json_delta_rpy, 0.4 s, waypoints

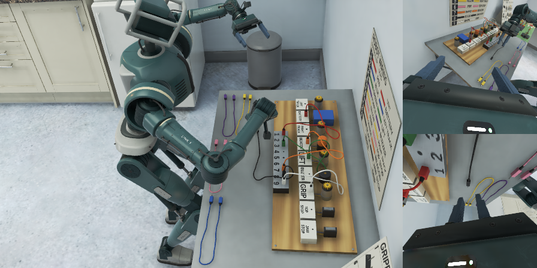R 410 -37 108, -14 58 -80, -90 -41 -13, 27. L 391 377 225, 53 -76 -39, -82 -57 0, 110. Base. Camera 474 -1379 1293, -16 72 -67, 99 12 -11

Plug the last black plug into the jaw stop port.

{"right": {"position": {"x": -3.6, "y": 17.1, "z": -45.5}, "rotation": {"roll": 8.1, "pitch": 12.1, "yaw": -7.8}}, "left": {"position": {"x": -0.1, "y": 0.2, "z": -0.5}}}
